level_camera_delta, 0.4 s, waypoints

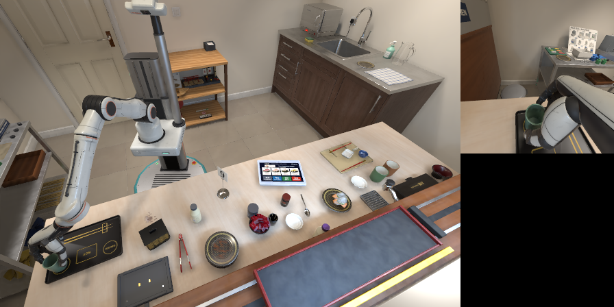R -736 917 269, -5 90 -43, -99 0 11, 45, tips 21 21 177, 21 112 178, 9 62 105, -14 58 90, -31 57 81. Base. Camera 985, 0 72 70, 100 0 0

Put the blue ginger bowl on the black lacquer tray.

R503458500500500500501t500500500i500500500m500500500r500499504l501500502 B500500500
